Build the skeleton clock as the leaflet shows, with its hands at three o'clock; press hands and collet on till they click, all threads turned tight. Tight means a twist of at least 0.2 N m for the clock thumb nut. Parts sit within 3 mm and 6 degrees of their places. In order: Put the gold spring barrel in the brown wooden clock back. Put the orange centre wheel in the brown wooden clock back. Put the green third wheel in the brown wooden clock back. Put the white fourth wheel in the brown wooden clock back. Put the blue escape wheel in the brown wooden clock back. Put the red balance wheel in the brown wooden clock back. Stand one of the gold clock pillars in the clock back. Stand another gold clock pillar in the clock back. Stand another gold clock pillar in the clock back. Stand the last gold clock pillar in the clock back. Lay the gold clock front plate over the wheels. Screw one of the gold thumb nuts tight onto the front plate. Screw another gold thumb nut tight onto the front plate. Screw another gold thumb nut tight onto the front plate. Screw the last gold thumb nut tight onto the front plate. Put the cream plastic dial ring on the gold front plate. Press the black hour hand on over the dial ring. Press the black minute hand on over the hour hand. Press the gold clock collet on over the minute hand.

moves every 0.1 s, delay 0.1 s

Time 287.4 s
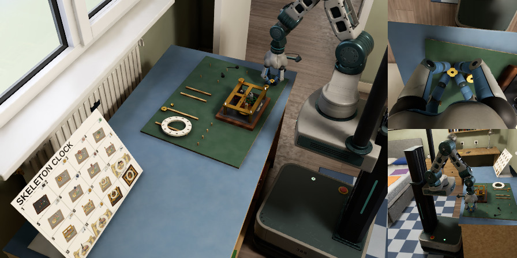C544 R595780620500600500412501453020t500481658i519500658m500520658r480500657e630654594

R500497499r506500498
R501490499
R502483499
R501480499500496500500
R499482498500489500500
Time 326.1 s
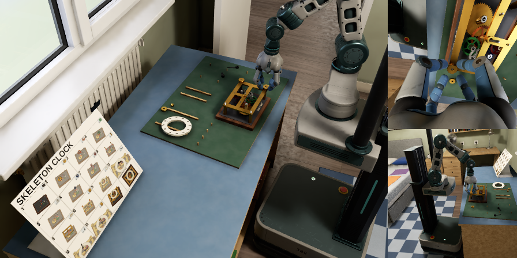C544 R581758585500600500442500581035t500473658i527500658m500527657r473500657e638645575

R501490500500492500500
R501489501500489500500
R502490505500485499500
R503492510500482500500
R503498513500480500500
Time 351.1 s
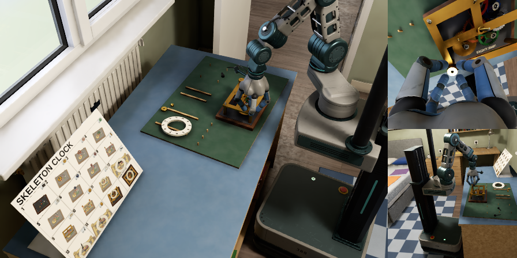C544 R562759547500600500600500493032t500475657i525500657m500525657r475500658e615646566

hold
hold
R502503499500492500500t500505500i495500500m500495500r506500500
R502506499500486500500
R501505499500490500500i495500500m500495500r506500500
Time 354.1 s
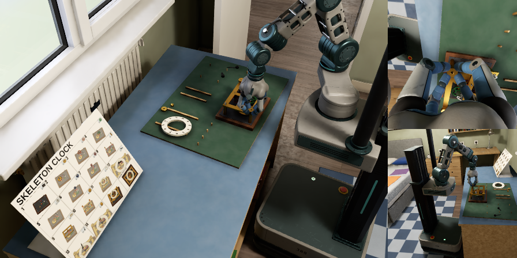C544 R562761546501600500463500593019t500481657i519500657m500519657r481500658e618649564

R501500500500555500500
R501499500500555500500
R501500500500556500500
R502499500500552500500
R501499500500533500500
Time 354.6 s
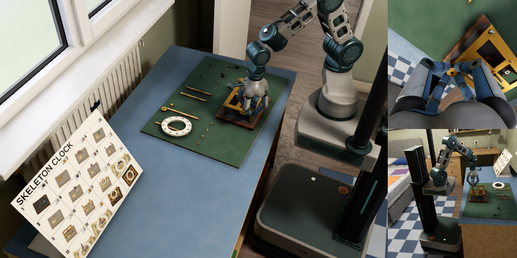C544 R562761546500600500560500580019t500481657i519500657m500519657r481500658e619651563

R501500500501513500500
Rt500505498i491500496m500489495r511500495
Rt500506497i489500495m500488494r512500494
R501499500500498501500t500505498i491500496m500491495r510500495
R502497500500491501500t500502500i497500499m500497499r504500499
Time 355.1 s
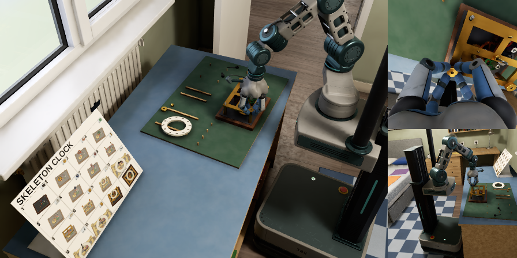C544 R562761546501600500581499559019t500481657i519500657m500519657r481500658e619651563

R502494500500482500500t500499500i501500500m500501500r499500500
R501495500500467500500t500497500i503500500m500503500r497500500
R501497499500454500500t500496499i505500500m500505500r496500499e491503503
R501500499500448500500
R502501499500447500500t500498500i503500500r497500500
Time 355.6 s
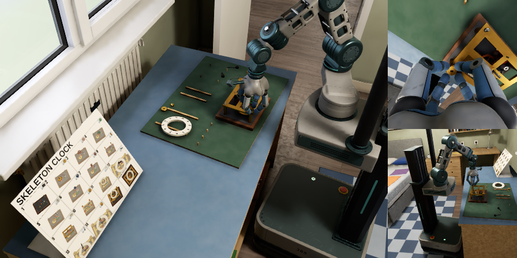C544 R561759547500600500547500588025t500478657i521500657m500522657r477500658e620650564

R501501499500447500500i502500500m500502500r498500500
R502501499500447500500t500499501
R502501499500447500500
R501501499500447500500i501500500
R501501499500447500500e489504501
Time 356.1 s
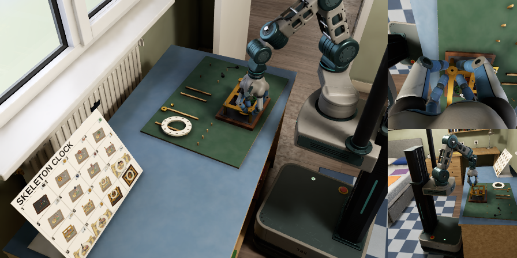C544 R562759547500600500454500589031t500475657i525500657m500525658r475500658e619649565

R501500499500447500500
R502500499500447500500
R501501499500447500500
R501501499501447500500
R502500499501448501500
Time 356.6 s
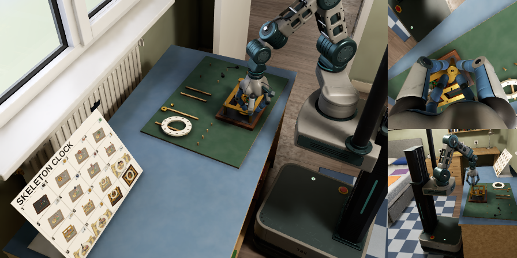C544 R562759547500600499401500511031t500475658i525500657m500525658r474500658e618648565

R501501499500448500500
R501500499500447500500
R501500499500447500500e490505501
R502501499500447500500
R502501499501447500500
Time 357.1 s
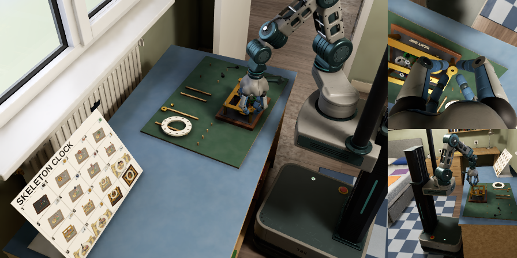C544 R561759547500600500434500425031t500475658i525500657m500525658r474500658e617647566

R501501499501447500500
R501500499500448500500
R502500500500448500500
R501500499500447500500
R501501499500447500500
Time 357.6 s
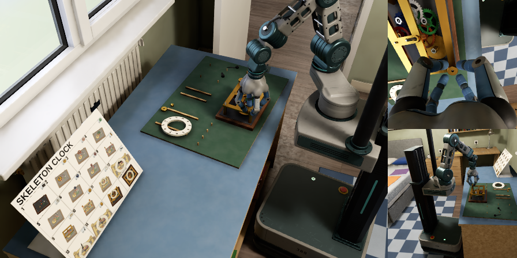C544 R562759547500600500525500403031t500475658i525500657m500525658r474500658e616646566

R501501499500447501500
R501500499500447501500
R502500499500447500500
R502501499500451500500e491504500
R501501499500469500500
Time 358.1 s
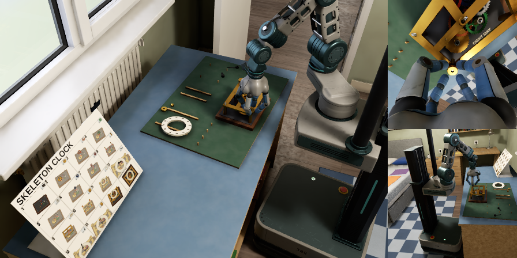C544 R562759547500600500594500466031t500475658i525500657m500525658r474500658e615646566

hold
hold
hold
R502503500500492501500t500505500i495500500m500495500r506500500
R502506500500485501500
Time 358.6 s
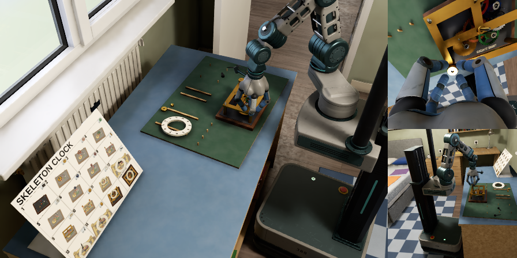C544 R562759547500600500600499493031t500475658i525500657m500525658r474500658e615646566

R502505499t500506500m500495500
R501502499501502500500t500506500i495500500m500495500
R501501499501523500500t500501500i495500500m500499500r500500499
R502501499500543500500i495500500
R502501499500554500500t500504498i498500499m500495498r505500498
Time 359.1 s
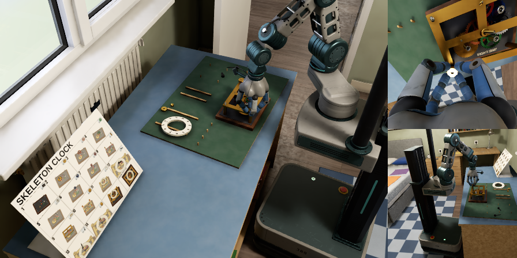C544 R561761547500600500600500493021t500481658i519500658m500521658r479500658e615646565

R501501499500556500500t500508497i494500497m500490496r510500497
R501501499500556500500t500510496i490500494m500486494r514500495e492507500
R501500499500555500500i488500493m500486493r514500494
R501500499500555500500t500509496r513500494
R501500499500556500500m500486493
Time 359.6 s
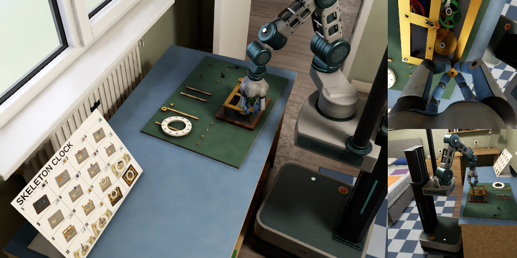C544 R562761547500600500548500412019t500482658i518500657m500520658r480500658e615647565

R501500499500556500500
R501500499500556500500
R500500499500556500500e493506500
R500500499500555500500
R500500499500555500500
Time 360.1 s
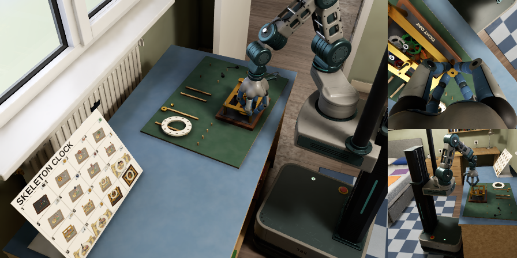C544 R562761547500600500450500413018t500482658i519500657m500520658r481500657e616648565

R500500499500556500500
R500500500500556501500
R500500500500556501500
R500500500500556500500e494507501
R500500500500556500500
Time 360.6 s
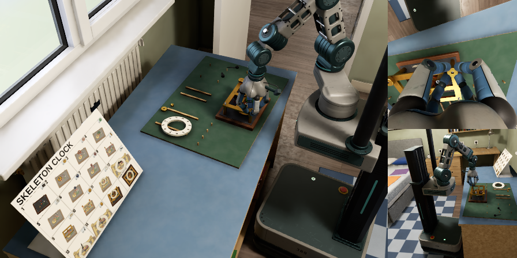C544 R562761546500600500400500497018t500482658i519500657m500520658r481500658e616648565

R501500500500556501500
R501500500500555500500
R501500501500555500500
R501500501500556500500
R501500501500556501500e495507500
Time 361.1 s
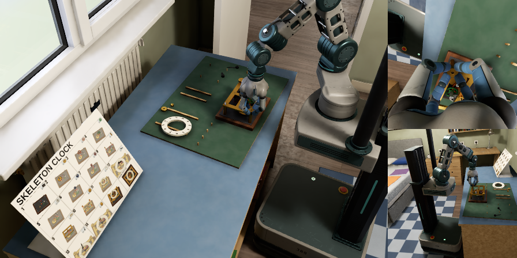C544 R562761546501600500444500583018t500482658i519500657m500519657r481500658e617649564

R501500501500556501500
R502499501500556500500
R501500500500556500500
R502500500500556500500
R502499500500552500500
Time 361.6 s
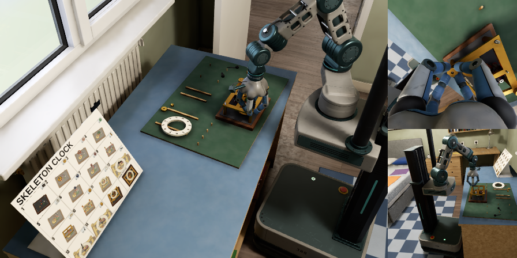C544 R561761546500600500542500591018t500482658i518500657m500520657r480500658e619650564

R502500500500533500500
hold
R502499500501502500500
hold
hold
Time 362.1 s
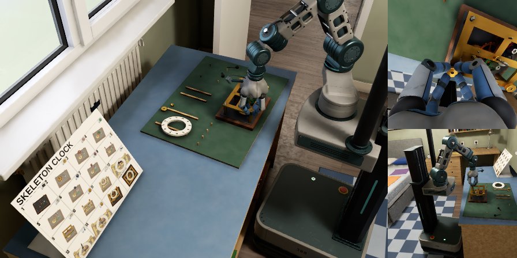C544 R561761546500600500580500559018t500482658i518500657m500520657r480500658e619651563

R502496500500492500500t500507497i491500496m500490496r509500496
R502494500500481500500t500502499i497500499m500497499r503500499e495504503
R502494500500465500500t500499500i501500500m500501500r499500500
R502495500500451501500t500497500i503500500m500503500r497500500
R502499499500445500500t500496500i506500500m500506500r495500500
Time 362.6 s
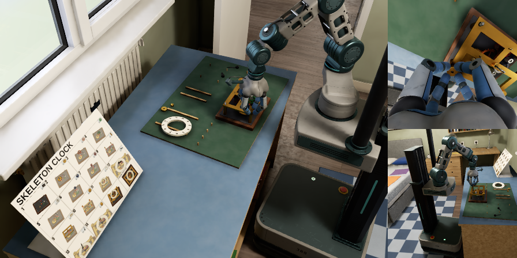C544 R562759547500600500562500579020t500481658i519500657m500520658r479500658e620651564

R501501499500444500500t500493499r494500499
R501501499500443500500r497500499
R501501499500443500500t500497499
R502501499500444500500i501500500
R501501499500444500500t500501500e489504501
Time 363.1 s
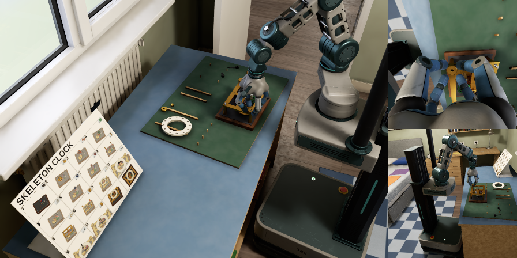C544 R562759547500600500464500593033t500474657i524500657m500526658r475500657e619649565

R501501499500444500500
R502500499500444500500
R501501499500443500500
R501501499500443500500
R501500499501444500500
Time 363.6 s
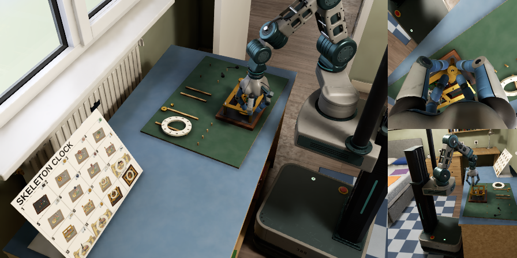C544 R562759547500600499401500517032t500474657i525500657m500526658r475500657e618648565

R501500499501444500500
R502500499500444500500e490504501
R502501499500444500500
R502501499500444500500
R501501499500444500500
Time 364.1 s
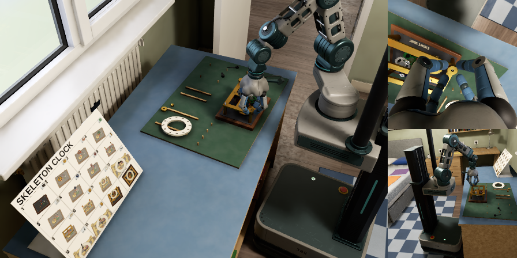C544 R562759547500600500435500424032t500475657i525500657m500526658r475500657e617647565

R501500499500444500500
R501500499500443501500
R501501499500443501500
R501501499501444500500
R502500500501444500500e491504500
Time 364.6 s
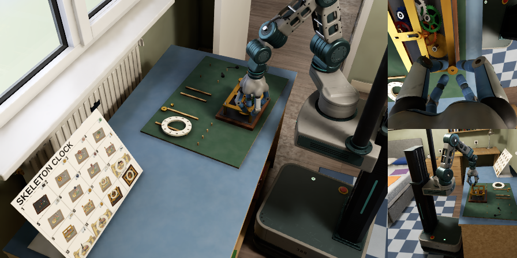C544 R562759546500600499532499405032t500475657i525500657m500526658r475500657e616646566

R501500499500444500500
R502500499500444500500
R501501499500447500500
R501501499500466501500
hold
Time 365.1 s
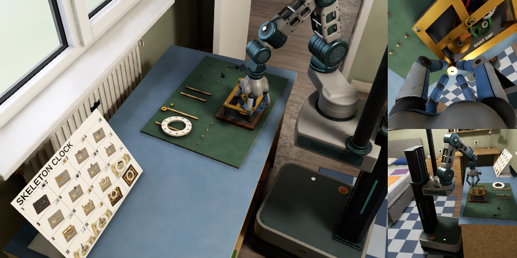C544 R562759547501600500597499477032t500475657i525500657m500526658r475500657e615646566

hold
hold
R502504499500492500500t500504500i496500500m500494499r504500500
R502506499500485500500
R501505499t500505500i496500500r504500500
